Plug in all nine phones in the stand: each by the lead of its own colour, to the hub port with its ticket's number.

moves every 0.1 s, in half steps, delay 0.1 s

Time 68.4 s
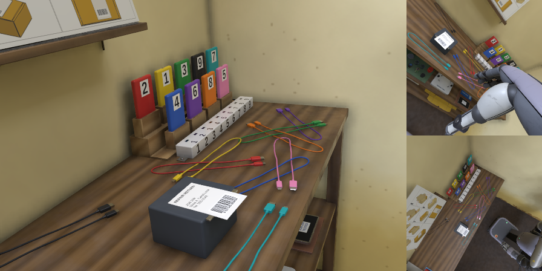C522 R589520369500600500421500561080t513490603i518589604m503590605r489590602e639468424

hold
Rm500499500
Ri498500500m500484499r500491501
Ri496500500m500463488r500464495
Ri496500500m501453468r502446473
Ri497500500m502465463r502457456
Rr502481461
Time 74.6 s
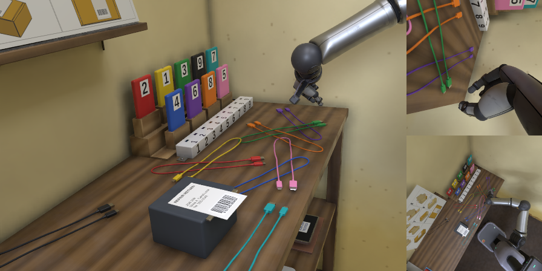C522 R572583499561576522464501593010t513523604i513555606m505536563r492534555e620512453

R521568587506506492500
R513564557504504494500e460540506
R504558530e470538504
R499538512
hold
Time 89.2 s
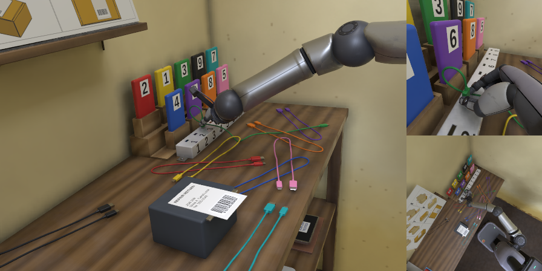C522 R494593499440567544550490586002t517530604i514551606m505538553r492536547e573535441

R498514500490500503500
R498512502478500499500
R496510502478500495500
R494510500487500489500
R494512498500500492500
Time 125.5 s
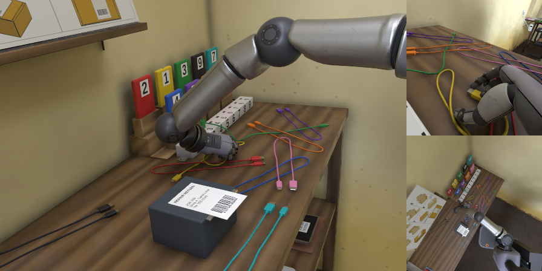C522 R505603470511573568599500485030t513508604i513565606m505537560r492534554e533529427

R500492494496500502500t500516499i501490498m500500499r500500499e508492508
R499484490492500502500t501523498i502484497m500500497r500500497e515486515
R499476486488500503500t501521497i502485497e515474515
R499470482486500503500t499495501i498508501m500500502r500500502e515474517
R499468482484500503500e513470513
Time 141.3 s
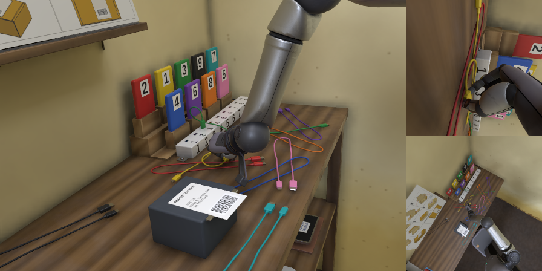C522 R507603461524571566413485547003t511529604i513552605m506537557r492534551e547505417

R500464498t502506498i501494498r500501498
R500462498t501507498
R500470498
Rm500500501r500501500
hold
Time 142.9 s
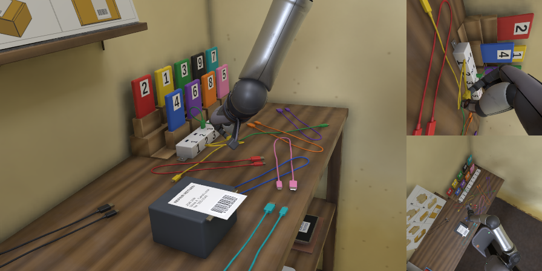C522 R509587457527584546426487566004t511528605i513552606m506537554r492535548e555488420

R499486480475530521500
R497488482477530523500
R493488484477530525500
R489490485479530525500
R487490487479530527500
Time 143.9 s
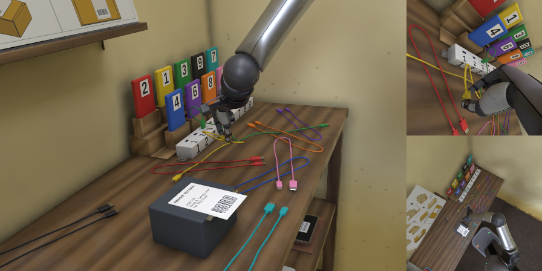C522 R505584451506599509464494593004t511528605i513552606m506537554r492535548e563486424

R478492503488528531500
R478494507490528532500
R477494509492528532500t500509497i501491497m500501499r500501499
R479496513492528532500
R479496517494528534500
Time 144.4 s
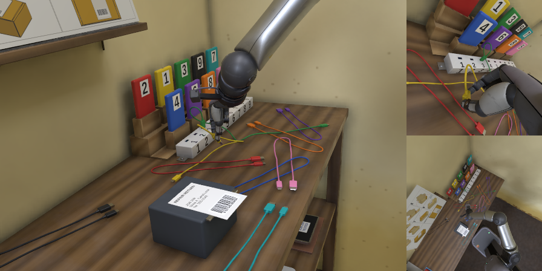C522 R500583452485599502484496599004t510528605i513552606m506537553r492536548e566489426

R481496519496530534500
R481498521498530534500
R481496525500528534500
R484498529500528534500
R486498531502528534500
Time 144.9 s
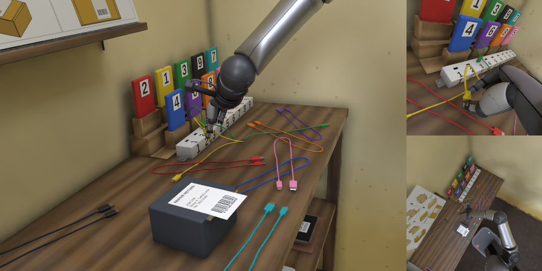C522 R495582456463593504506498600004t509528604i513552605m506538553r492536547e568494428

R488500533504528532500
R490502534506528532500
R492502538508528532500
R496504540508528532500
R496506542508526530500
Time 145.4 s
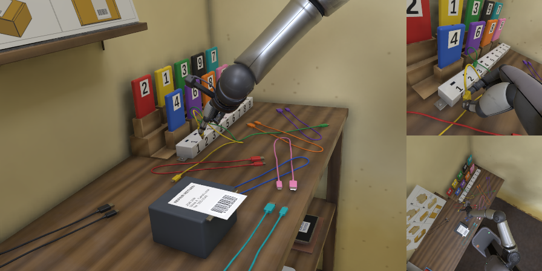C522 R492582464444581515526499597004t509528604i513552605m506538553r492536547e568500429

R481514547509520523500
R461522550505512514500
R451528547504506506500t503509497
R452526541t504511497i502490497
R469518524t503513496i502488496
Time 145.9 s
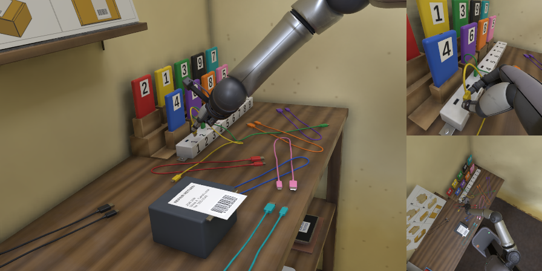C522 R487586475435571527538500592004t509528604i513552605m506538553r492536547e563508427

R483508511t503515495i502486495
R496500502t502517494i502484494
Rt502511497i501490497
Rt502509498i501492498
hold
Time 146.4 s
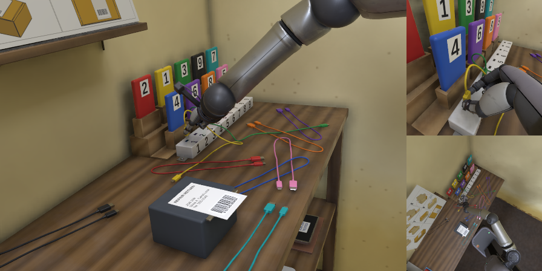C522 R483588478435571527539500592004t509529604i513552605m506538553r492536547e558513424

R500498498498504504500
R498500496493508510500i502491497
R498502496491510512500
R498504496
R500504498
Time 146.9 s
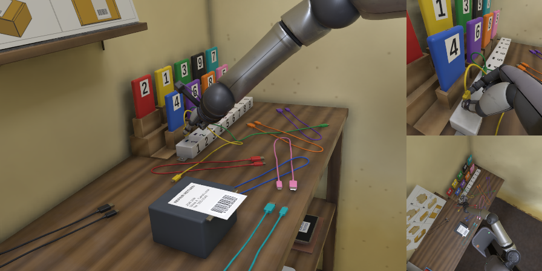C522 R483588478433569527541504591004t510528605i514552605m506538553r492536547e558513424

R500504498
R500504498
R500504496
R500506496
R500506496
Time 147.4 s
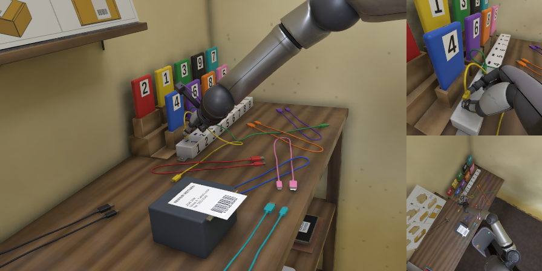C522 R483590478433569527543506590004t510528605i514552605m506538553r492536547e558514424

R500506498
hold
Rt502511497i501490497
Rt502513496i501488496
Rt502515495i501486495
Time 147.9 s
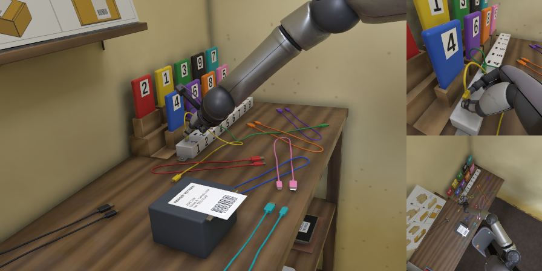C522 R483590478433569528543506590004t510528605i514552605m506538553r492536547e558515424

Rt502517494i502485495
Rt503519492i503482493
R498494496
R498488496t502518493e508500506
R498482498t503511496i502491496e510496507
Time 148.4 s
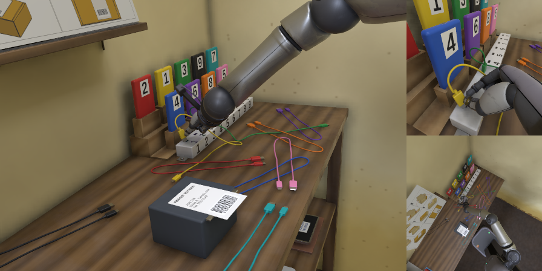C522 R483591478433569527543506590000t511537602i514544603m506538553r492536547e558515424

R502484498e510496507
R502486498498496504500t502497503i499503503m499499510r500497509e512488507
R502490498494492506500t501498503e518486509
R502494498494492506500t501500502i499500502m500499508
Ri500495500
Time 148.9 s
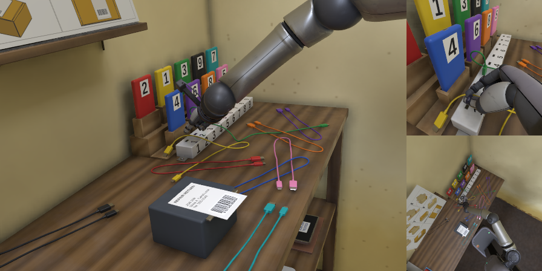C522 R483588478431568525541507591000t512535604i514547605m505537560r492533553e560514425

Rt501506498i501493498r500501500
Rt502514495i503486495m500500498r500500498
Rt502513495i502488495m500500497r500500497
R504494494t501508497i500492497r500500498
R523484479t501501499i499498499m500499500
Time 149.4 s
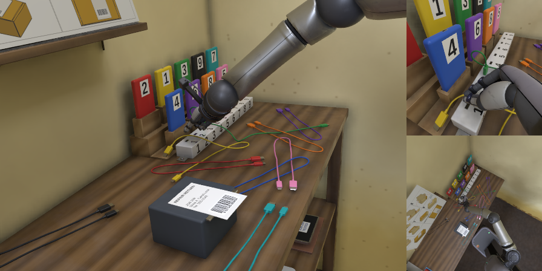C522 R483588478430568523539510592000t512537604i516544606m505536561r492534554e561513426

R544470460t501491500i499507500m500500502r500500502
R567456444t501486500i499512500
R582448434m500501502r500500502
R592444433
R591446439
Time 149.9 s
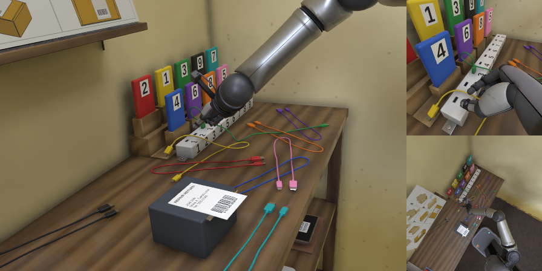C522 R492582471430568523539510592007t512525604i513554606m505537562r492534555e571505430

R585452447
R572460456
R548474471
hold
hold
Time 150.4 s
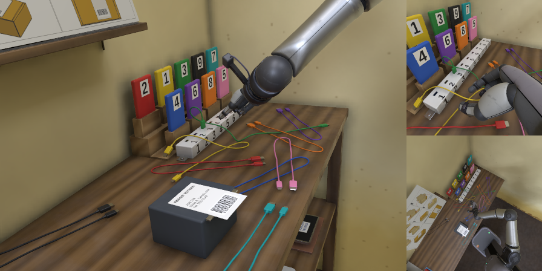C522 R508573461430567523539510592011t512522604i513556606m505537563r492534555e589498433

R500498498
hold
hold
B500499503
B498497509
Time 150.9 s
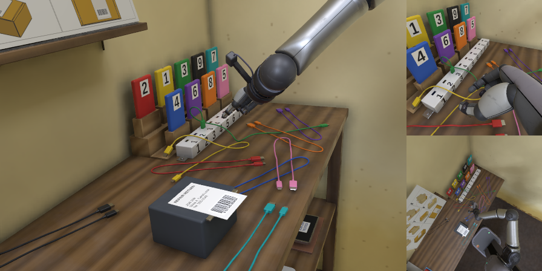C522 R509573460430568523539510592011t512522604i513556606m505537563r492534555e590497433

B497494519
B495491530
B494488540
B492486548
B491483556
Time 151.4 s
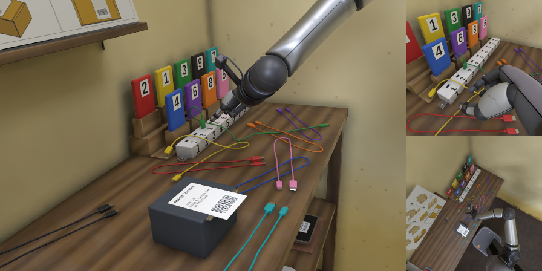C522 R500573455428568516530510595011t512522604i513556606m505537563r492534555e584497435

B490481564
B490479571
B489477576
B488476580
B488475584
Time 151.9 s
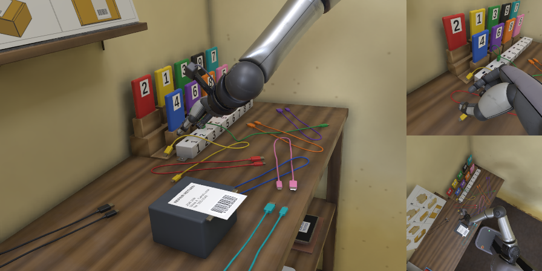C522 R481573437426568498506510599011t512522604i513556606m505537563r492534555e568497438

B488474586
B488474586
B488474585
B488475583
B488476580
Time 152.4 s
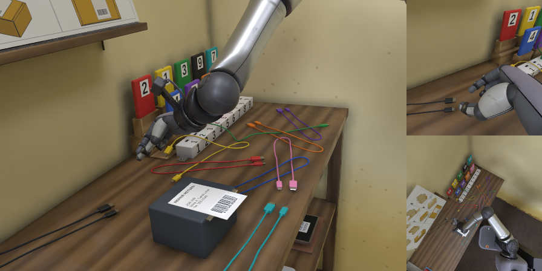C522 R463573408430568476476510597011t512522604i513556606m505537563r492534555e546497436

B489477575
B489479570
B490481564
B491483557
B493485548
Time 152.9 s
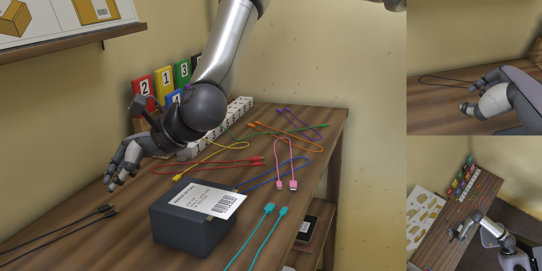C522 R456573382439568459452510587011t512522604i513556606m505537563r492534555e529497429

B494488539
B496492529
B497495519
B498497509
hold
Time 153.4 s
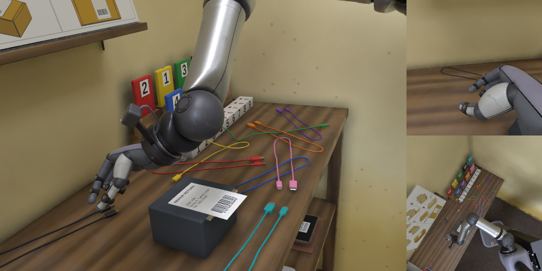C522 R455573370444568452443510581011t512522604i513556606m505537563r492534555e521497423

hold
hold
hold
R511504527502496500500
R519510559502494500500
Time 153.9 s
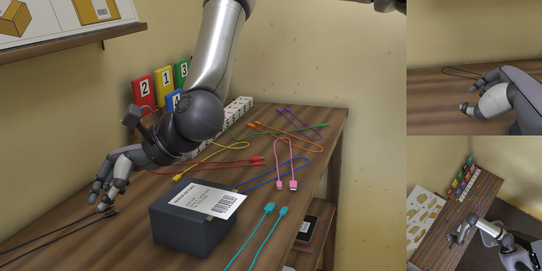C522 R455573370444568452443510581011t512522604i513556606m505537563r492534555e521497424

R527514594504490500500
R534518614504486500500
R537520622504482500500
R539522624506480502500
R541522624506480502500
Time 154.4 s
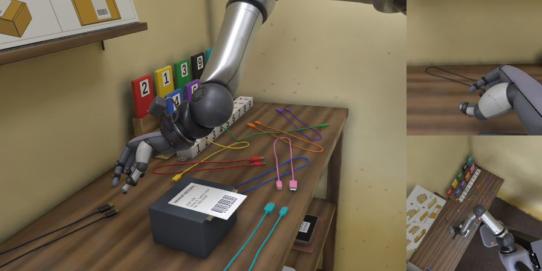C522 R460576390448569450436508576011t512522604i513556606m505537563r492534555e532500439

R541524624506480502500
R541524622504480500500e659596567
R541526622504480502500e644576544
R541526626506480502500e617544526
R541526628508482504500e589514517
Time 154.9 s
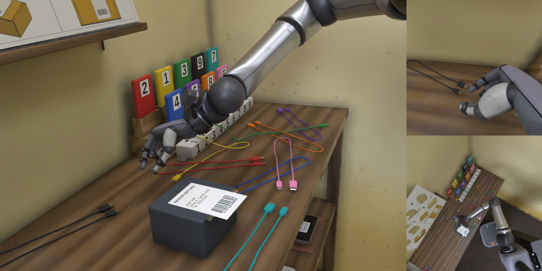C522 R468582415455570445425505566011t512522604i513556606m505537563r492534555e561516456

R539528624506482504500e565496512
R538534618506484502500e542494506
R533544600504486502500
R526552578504490502500
R515556547
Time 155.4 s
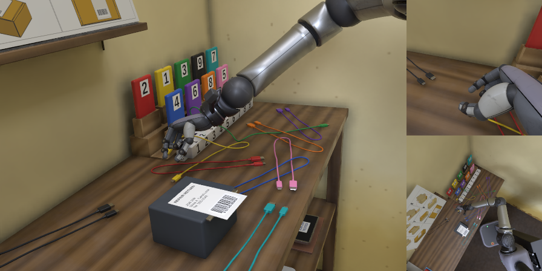C522 R476589439460572443418501557011t512522604i513556606m505537563r492534555e575517458

R509554523
R504538506
hold
R500506498
hold
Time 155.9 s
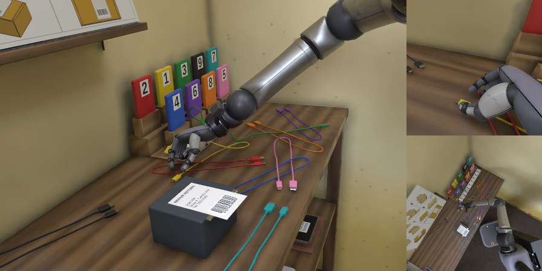C522 R478597444461572442417500556011t512522604i513556606m505537563r492534555e575524457

hold
hold
hold
hold
R498498496
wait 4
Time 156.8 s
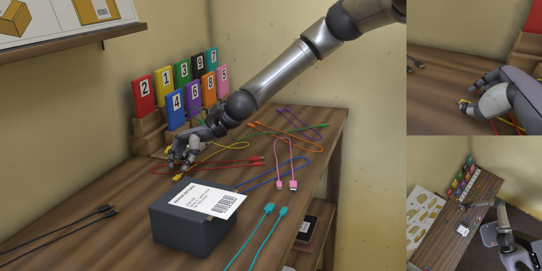C522 R477598444461572443417500556011t512522604i513556606m505537563r492534555e575524457

R500512500
R502524502500500498500
R502530502
R502526500
R502518498
R500512498
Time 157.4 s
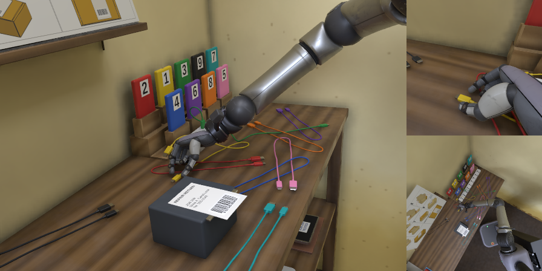C522 R478601444461572442417500556011t512522604i513556606m505537563r492534555e574527456

hold
Rt500501500
hold
hold
Rt500505500i500495500
Rt499505500
